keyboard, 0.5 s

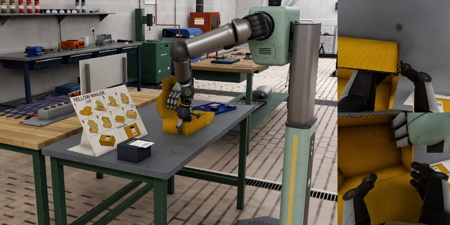R 43 535 2254, -21 95 -25, -50 -32 -81, 78, tips 0 -49 145, 23 47 147, 0 47 147, -23 47 147. L 70 640 2148, -13 98 13, -49 5 -87, 3, tips 0 14 143, 23 -7 143, 0 -7 146, -23 -7 145. Base. Camera 661, 0 24 97, 100 0 0

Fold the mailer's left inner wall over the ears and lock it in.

R> a19 f25 s27 i1 q3 l1 L> s1 x3
